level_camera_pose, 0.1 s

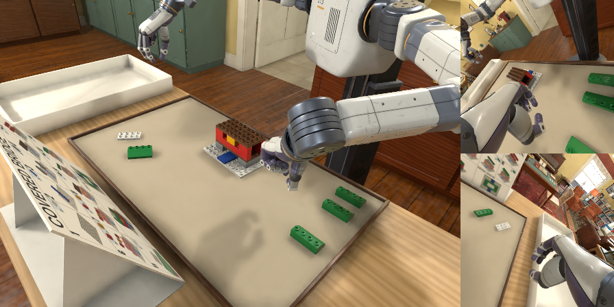R -223 338 977, 0 100 1, -86 0 -50, 17, tips 15 30 124, 24 63 125, 7 63 125, -10 40 66, -21 39 60. L 128 426 494, -1 100 1, 15 1 -99, 7, tips 17 -32 107, 18 -62 108, 6 -44 74, -10 -40 66, -21 -39 60. Base. Camera 519, 2 59 81, 100 -3 0
R444584494500600501414500450017t500500500i500500500m500500500r500500500l500500500 L532606373499600501515501401007t500500500i500500500m500500500r500500500l500500500 B500500500

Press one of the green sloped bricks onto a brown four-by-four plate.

R444585494r500500499 L536609365500600500483500401006i499500500
